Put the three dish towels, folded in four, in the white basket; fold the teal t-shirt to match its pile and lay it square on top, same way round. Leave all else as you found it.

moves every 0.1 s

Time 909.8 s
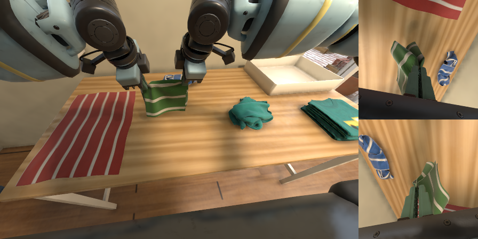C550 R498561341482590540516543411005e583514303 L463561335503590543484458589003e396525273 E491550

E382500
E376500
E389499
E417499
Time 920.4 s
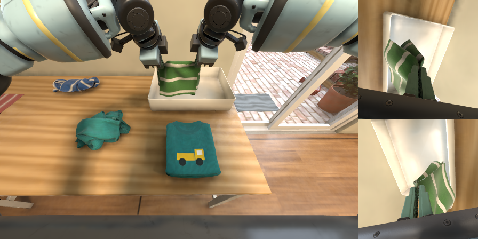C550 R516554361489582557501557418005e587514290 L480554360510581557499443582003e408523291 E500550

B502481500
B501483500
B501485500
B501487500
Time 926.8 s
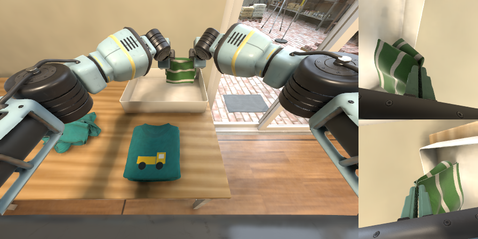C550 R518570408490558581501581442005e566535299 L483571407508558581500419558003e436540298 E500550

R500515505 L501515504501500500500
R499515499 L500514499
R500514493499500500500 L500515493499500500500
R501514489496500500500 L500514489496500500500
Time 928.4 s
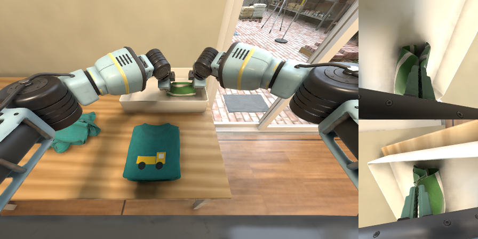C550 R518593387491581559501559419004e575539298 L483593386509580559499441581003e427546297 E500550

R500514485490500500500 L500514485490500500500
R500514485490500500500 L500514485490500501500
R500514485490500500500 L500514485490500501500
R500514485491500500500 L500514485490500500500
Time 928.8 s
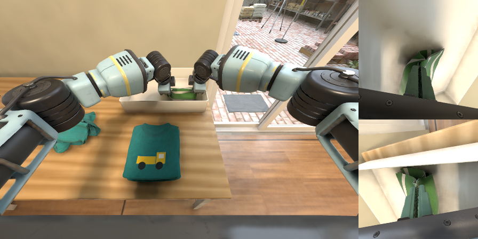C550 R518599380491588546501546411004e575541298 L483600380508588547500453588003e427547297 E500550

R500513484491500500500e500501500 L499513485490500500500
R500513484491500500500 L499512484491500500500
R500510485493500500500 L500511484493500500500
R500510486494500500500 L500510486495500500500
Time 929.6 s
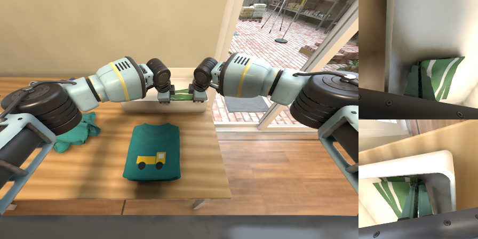C550 R518607370491594534501534406004e577543298 L483607370509594534499466594003e424550297 E500550

hold
hold
R500499500500500500521 L500499500500500500523
R500498500 L500498500
hold
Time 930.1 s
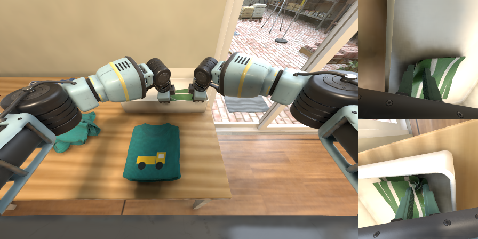C550 R518606370491594534501534406025e577542298 L483606369509594534499466594025e424550297 E500550

R500499500 L500498500
R500493497 L499493497
R501486493 L498487493
R502481490 L498481490
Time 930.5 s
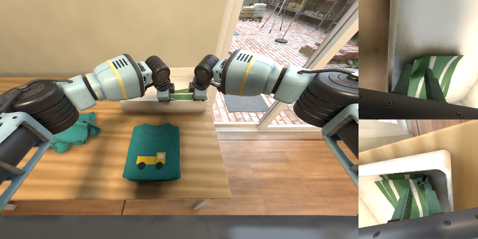C550 R519603368491594534501534406025e579541298 L483603368509594534499466594026e422548296 E500550

R502478489 L498477489
R502472489e509481497 L497473489
R502471489 L497471490
R502481493 L498480493
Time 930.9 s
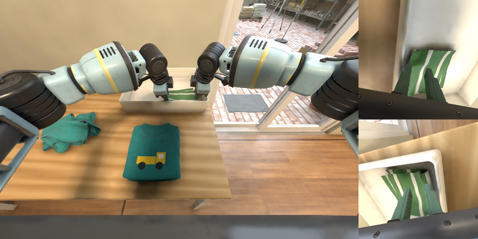C550 R520592364491594534501534406025e584534296 L482592363509594534499466594026e418543296 E500550

hold
R500500501
hold
hold
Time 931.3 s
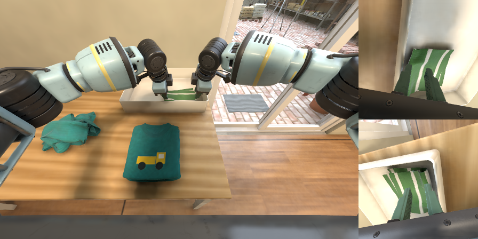C550 R520590363491594534501534406025e584533296 L482590363509594534499466594026e417542295 E500550

hold
R502497496499500499503 L498496497499500501500
R504492493497500499506 L496491493498499502505
R507485489496500498500 L493485489497499502500
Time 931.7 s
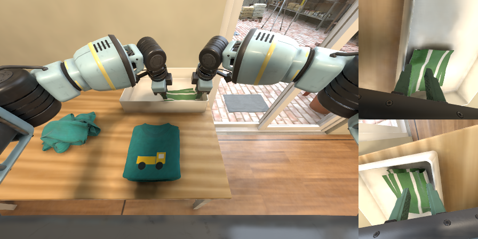C550 R521589362492594532501532405031e585532296 L481589361507594532499468595029e417541295 E500550

R508482486495501498503 L490482486495499502506
R508480485495501497500 L488480486494499503500e493484497
R509481485494501497504 L489481485494499503504
R509481485494501497500e502486497 L490480485494499503500
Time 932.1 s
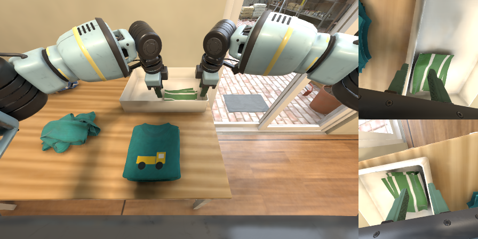C550 R524580355496597525501525403038e587527294 L477580355504597525499475597039e414534294 E500550

R509481486494501497500e502485496 L490480486495500503500
R507484488495500498500 L491485488496500503500
R505490491496500499500 L493490491496499502500
R503494496 L497494496
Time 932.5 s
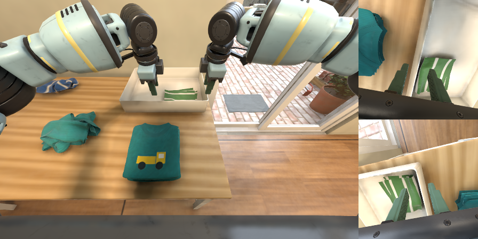C550 R528573350499598518501518402038e588522293 L473573349500598518499482598039e413531293 E500550

hold
hold
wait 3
B500501500
B500502500
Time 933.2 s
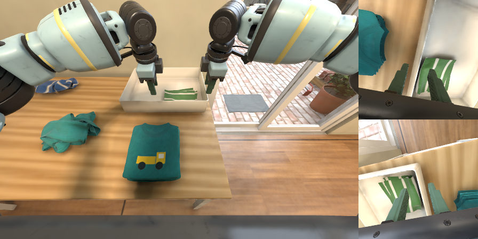C550 R528573350499598517501517402038e588522293 L473573349500598518499482598039e412530293 E500550

B500503500
B500504500
B500505500
B499507500
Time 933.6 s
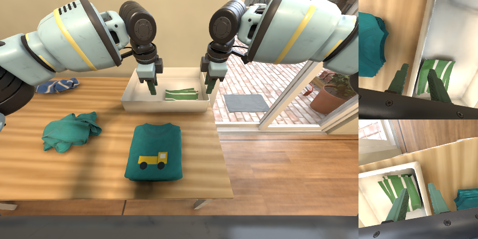C550 R528573350499598517501517402038e588522293 L473573349500598518499482598039e412530293 E500550

B499508500
B500509500
B500510500
B500512500
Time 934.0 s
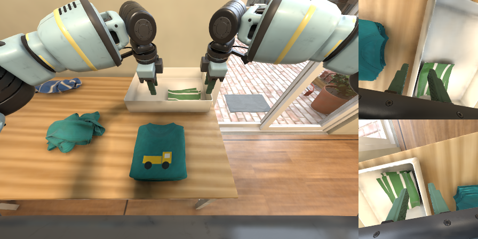C550 R528573350499598517501517402038e588522293 L473573349500598518499482598039e412530293 E500550

B499513500
B499514500
B499515500
B499516500
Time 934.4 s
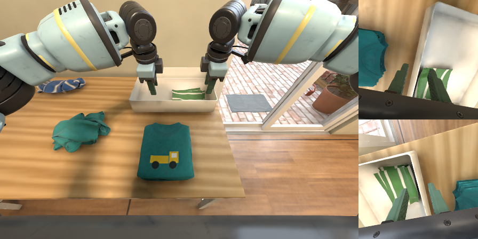C550 R528573350499598517501517402038e588522293 L473573349500598518499482598039e412530293 E500550

B499517500
B500518500
B500520500
B499521500
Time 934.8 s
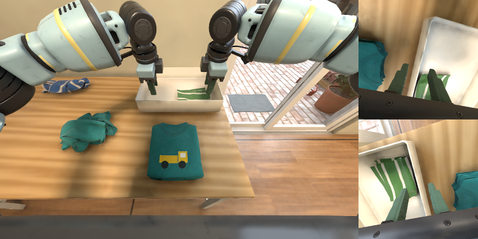C550 R528573350499598517501517402038e588522293 L473573349500598518499482598039e412530293 E500550

B499521500
B499522500
B499524500
B499525500
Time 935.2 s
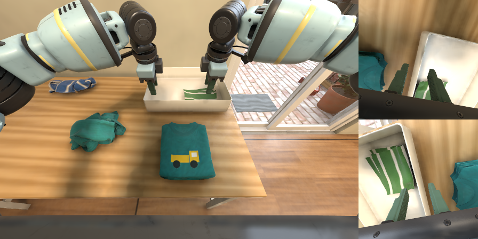C550 R528573350499598517501517402038e588522293 L473573349500598518499482598039e412530293 E500550

B499526500
B499526500
B499527500
B498528500
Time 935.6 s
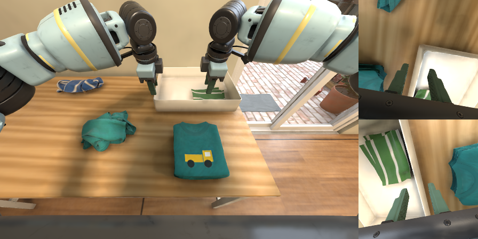C550 R528573350499598517501517402038e587522293 L473573349500598518499482598039e411530293 E500550

B498530500
B499531500
B499531500
B499531500
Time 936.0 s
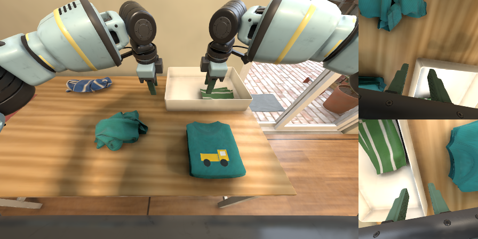C550 R528573350499598517501517402038e589522293 L473573349500598518499482598039e413530293 E500550

B499532500
B498534500
B498535500
B498535500
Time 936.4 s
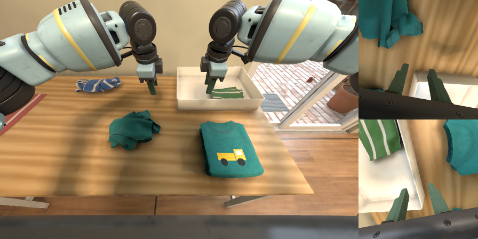C550 R528573350499598517501517402038e588522293 L473573349500598518499482598039e413530293 E500550

B499535500
B499535500
B499536500
B498537500
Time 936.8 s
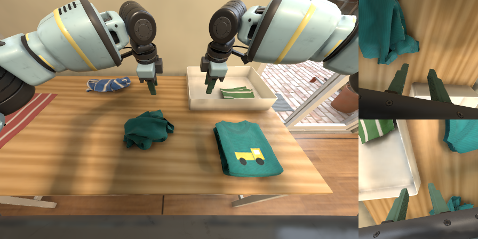C550 R528573350499598517501517402038e586522293 L473573349500598518499482598039e410530293 E500550

B498538499
B498538499
B498539500
B498539501
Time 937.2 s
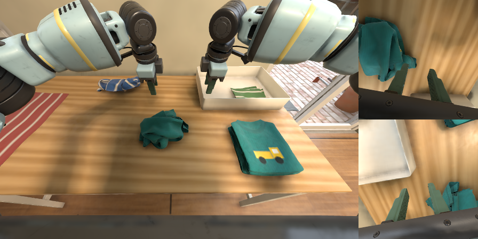C550 R528573350499598517501517402038e588522293 L473573349500598518499482598039e412530293 E500550

B499539500
B499540500
B498540500
B498540500
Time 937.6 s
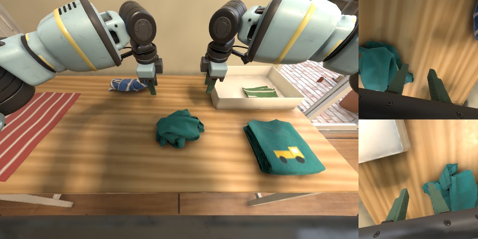C550 R528573350499598517501517402038e588522292 L473573349500598518499482598039e413530293 E500550

B498541500
B498541500
B498541500
B499541500
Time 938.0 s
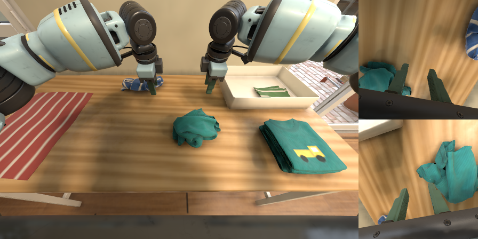C550 R528573350499598517501517402038e588522293 L473573349500598518499482598039e413530293 E500550

B499541500
B498541500
B498541500
B498541500
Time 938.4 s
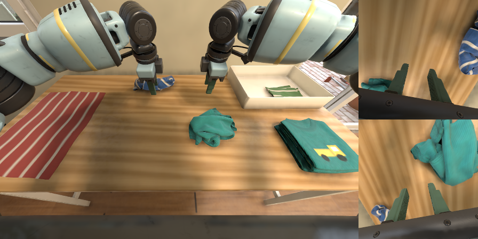C550 R528573350499598517501517402038e588522293 L473573349500598518499482598039e413530293 E500550

B498541500
B498541500
B498541500
B498541500
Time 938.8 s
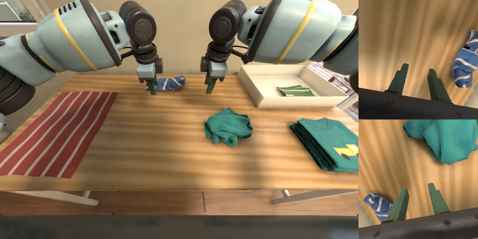C550 R528573350499598517501517402038e588522293 L473573349500598518499482598039e413530293 E500550

B499541499
B499540499
B498540500
B498540501
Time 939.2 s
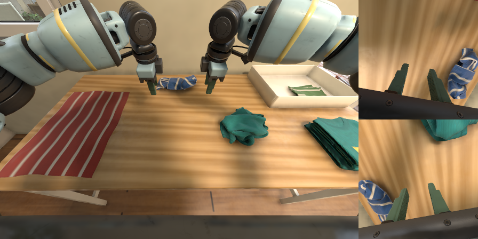C550 R528573350499598517501517402038e588522292 L473573349500598518499482598039e412530293 E500550

B498539500
B498539500
B498538500
B499538500
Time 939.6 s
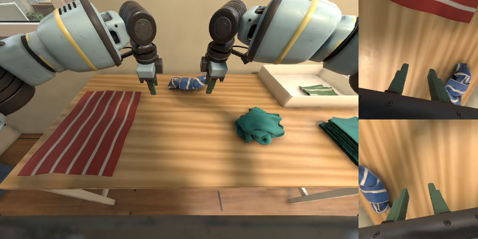C550 R528573350499598517501517402038e588522293 L473573349500598518499482598039e413530293 E500550

B499538500
B498537500
B498536500
B499536500
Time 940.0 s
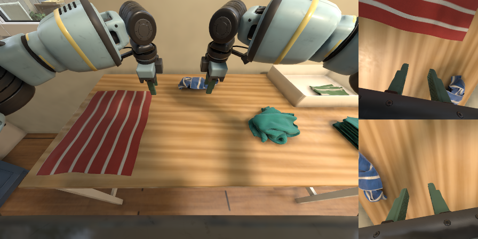C550 R528573350500598517501517402038e588522293 L473573349500598518499482598039e413530293 E500550

B499535500
B498535500
B498534500
B499533500
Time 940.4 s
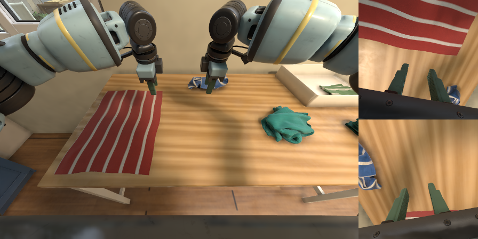C550 R528573350499598517501517402038e588522293 L473573349500598518499482598039e413530293 E500550

B499533500
B499532500
B498531500
R500500499 B498530500
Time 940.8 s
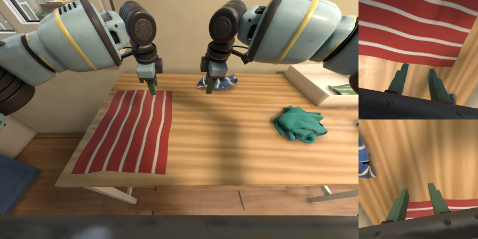C550 R528573350500598517501517402038e589522293 L473573349500598518499482598039e413530293 E500550

B499529499
B499528500
B499528500
B499527500
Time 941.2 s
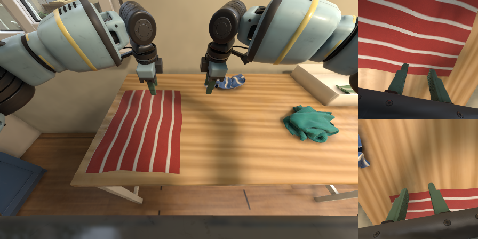C550 R528573350499598517501517402038e588522293 L473573349500598518499482598039e412530293 E500550

B499526500
B499524500
B499523500
B499522500
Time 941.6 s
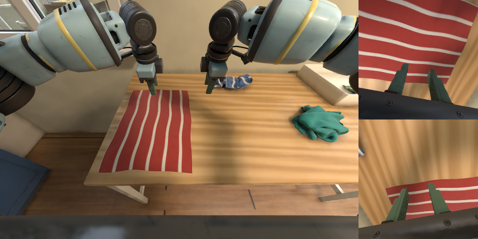C550 R528573350499598517501517402038e588522293 L473573349500598518499482598039e413530293 E500550

B499522500
B499521500
B499520500
B499518500
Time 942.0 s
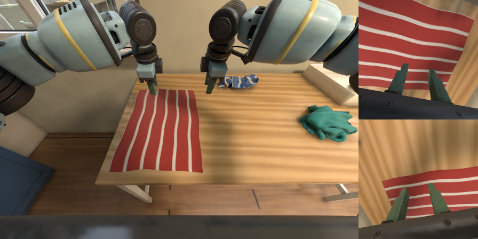C550 R528573350500598517501517402038e588522293 L473573349500598518499482598039e412530293 E500550

B499517500
B499516500
B500515500
B500514500
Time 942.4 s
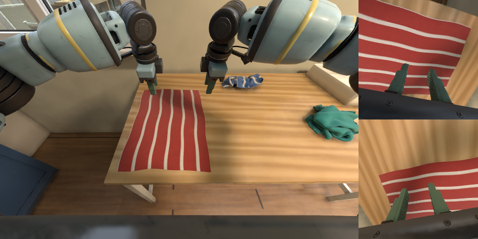C550 R528573350499598517501517402038e589522293 L473573349500598518499482598039e413530293 E500550

B499513500
B499511500
B500510500
B500509500
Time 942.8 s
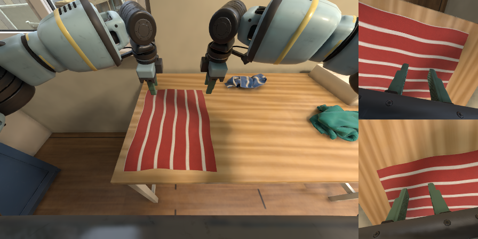C550 R528573350499598517501517402038e588522293 L473572349500598518499482598039e413530294 E500550

B500508500
B499507500
B499505500
B500504500
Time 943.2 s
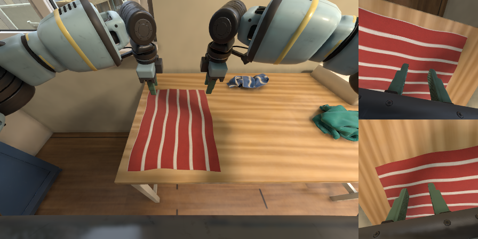C550 R528573350500598517501517402038e589522293 L473573349500598518499482598039e413530293 E500550

B500503500
hold
hold
hold
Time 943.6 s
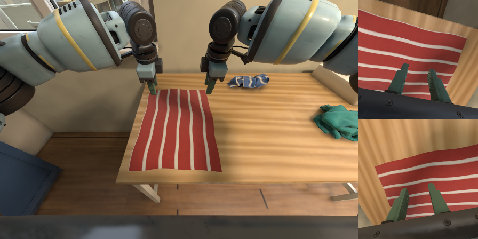C550 R528573350500598517501517402038e589522293 L473573349500598518499482598039e413530293 E500550

hold
hold
hold
hold
R501506498499500500503 L497506498499500500503
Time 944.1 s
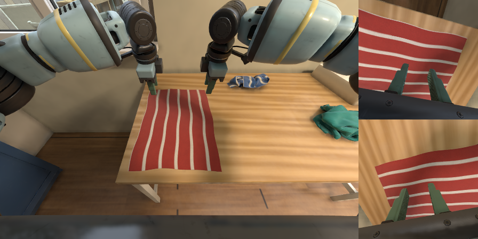C550 R528573350499598517501517402038e588522293 L473573349500598518499482598039e413530293 E500550

R502513496498500500506 L494513496498500500506
R503518494497500500500 L491518495497500500500
R503519493496500500500 L490519494496500500500
R504521493496500500500 L489521493496500500500
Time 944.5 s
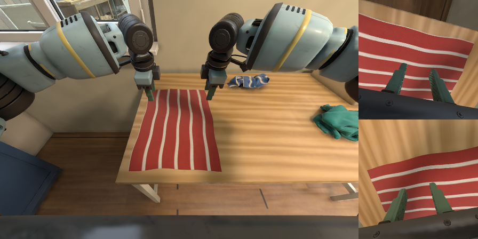C550 R529580347499599513501513401044e590526293 L470579347500599514499486599045e409534293 E500550

R504522492496500500505 L489523492496500500505
R504523492496500500500 L488523493495500500500
R504523492496500500503e504509500 L488523493495500500503
R504523492496500500500e503508500 L488522493496500500500
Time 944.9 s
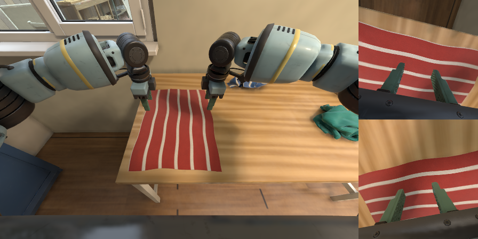C550 R531589344500600507501507400052e592530293 L464589344500600507499493600053e405540291 E500550

R504522492496500500500 L489522492496500500500
R504522493496500500500 L490521493496500500500
R503521494496500500500 L491522494496500500500
R502518496497500500500 L494519496497500500500e496506498
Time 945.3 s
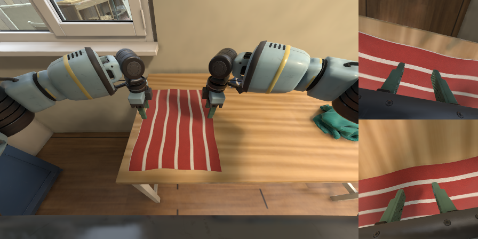C550 R532599341500600501501501400052e593535293 L460599341500600501499499600053e402545290 E500550

R501516497499500500503 L496516498499500500503
R501514499 L498513499
R500512500 L499512499
R500511500 L500511500
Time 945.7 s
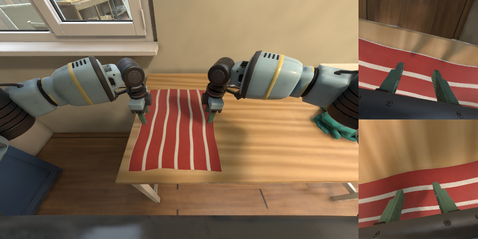C550 R533605340500600500501500400055e593539294 L459605340500600500499500600056e401547289 E500550

R500509500 L500509500
R500505500 L500505500
hold
hold
